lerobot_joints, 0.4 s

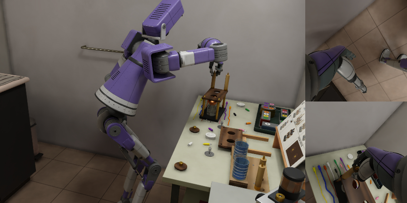R joints 128 15 -96 93 63 -84 89, 571 27 1011, 0 0 -100, 99 -14 0, 16, tips 14 30 124, 25 62 125, 7 60 125, -10 40 61. L joints -4 24 13 63 44 -59 19, 17 365 485, -53 -60 -59, -30 -52 80, 96, tips 15 12 123, 21 -106 124, 4 -106 125, -13 -107 122. Torso joints 407. Base. Camera -553 -1482 1512, 38 85 -37, 92 -39 5
{"right_j1.pos": 128.5, "right_j2.pos": 15.2, "right_j3.pos": -96.3, "right_j4.pos": 93.4, "right_j5.pos": 62.7, "right_j6.pos": -84.0, "right_j7.pos": 88.8, "right_grip.pos": 16, "right_thumb_x.pos": 13.5, "right_thumb_y.pos": 30.4, "right_thumb_z.pos": 124.1, "right_index_x.pos": 24.8, "right_index_y.pos": 62.1, "right_index_z.pos": 125.1, "right_middle_x.pos": 7.0, "right_middle_y.pos": 60.2, "right_middle_z.pos": 125.2, "right_ring_x.pos": -10.1, "right_ring_y.pos": 40.3, "right_ring_z.pos": 60.6, "left_j1.pos": -4.4, "left_j2.pos": 23.7, "left_j3.pos": 13.2, "left_j4.pos": 62.9, "left_j5.pos": 43.5, "left_j6.pos": -58.8, "left_j7.pos": 19.4, "left_grip.pos": 100, "left_thumb_x.pos": 15.0, "left_thumb_y.pos": 12.0, "left_thumb_z.pos": 123.1, "left_index_x.pos": 21.1, "left_index_y.pos": -105.7, "left_index_z.pos": 124.2, "left_middle_x.pos": 4.0, "left_middle_y.pos": -106.2, "left_middle_z.pos": 125.3, "left_ring_x.pos": -12.5, "left_ring_y.pos": -106.9, "left_ring_z.pos": 121.5, "t1.pos": 407.3, "forward.pos": 0.0, "left.pos": 0.0, "turn_left.pos": 0.0}

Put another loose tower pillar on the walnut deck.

{"right_j1.pos": 127.8, "right_j2.pos": 3.3, "right_j3.pos": -96.1, "right_j4.pos": 78.4, "right_j5.pos": 67.4, "right_j6.pos": -103.2, "right_j7.pos": 114.8, "right_grip.pos": 0, "right_thumb_x.pos": 20.4, "right_thumb_y.pos": 60.3, "right_thumb_z.pos": 110.9, "right_index_x.pos": 21.6, "right_index_y.pos": 46.8, "right_index_z.pos": 119.4, "right_middle_x.pos": 5.7, "right_middle_y.pos": 44.8, "right_middle_z.pos": 117.9, "right_ring_x.pos": -10.1, "right_ring_y.pos": 42.1, "right_ring_z.pos": 56.9, "left_j1.pos": -4.6, "left_j2.pos": 23.7, "left_j3.pos": 13.2, "left_j4.pos": 63.2, "left_j5.pos": 43.5, "left_j6.pos": -58.8, "left_j7.pos": 19.5, "left_grip.pos": 100, "left_thumb_x.pos": 15.0, "left_thumb_y.pos": 12.0, "left_thumb_z.pos": 123.1, "left_index_x.pos": 21.1, "left_index_y.pos": -105.7, "left_index_z.pos": 124.2, "left_middle_x.pos": 4.0, "left_middle_y.pos": -106.2, "left_middle_z.pos": 125.3, "left_ring_x.pos": -12.5, "left_ring_y.pos": -106.9, "left_ring_z.pos": 121.5, "t1.pos": 407.0, "forward.pos": 0.0, "left.pos": 0.0, "turn_left.pos": 0.0}
